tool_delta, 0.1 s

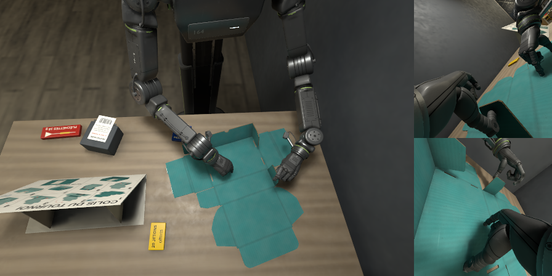R 97 816 247, 1 100 -1, 93 -2 -36, 56, tips 14 -9 103, 13 83 105, 5 36 62, -9 34 55, -18 33 50. L 291 749 193, -39 80 -45, 52 60 60, 35, tips 18 -6 91, 13 -70 91, 5 -37 63, -8 -33 56, -18 -33 50. Base. Camera 829, 4 90 43, 100 -4 0

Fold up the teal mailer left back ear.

R502498513502501500485t502506501i503488502m500500499r500500500l500500500 L500500501500500500499t497500498i500500500m500500500r500500500l501500500 B500500500
